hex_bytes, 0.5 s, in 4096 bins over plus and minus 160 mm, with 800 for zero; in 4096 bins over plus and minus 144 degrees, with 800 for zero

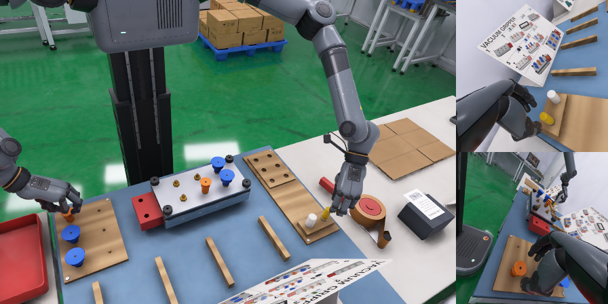R -391 737 523, 2 100 0, 99 -2 12, 45, tips 17 17 123, 26 78 124, 6 77 124, -13 40 66. L 385 713 572, 0 100 1, 22 -1 97, 30, tips 17 -24 124, 26 -70 125, 6 -70 124, -13 -40 67. Base. Camera 821, 6 68 73, 100 -9 0

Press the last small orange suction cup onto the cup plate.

7FA7FD820803800801885800800800800800800800800800800800800800800800800800800B09800800800800800800800800800800800800800800800
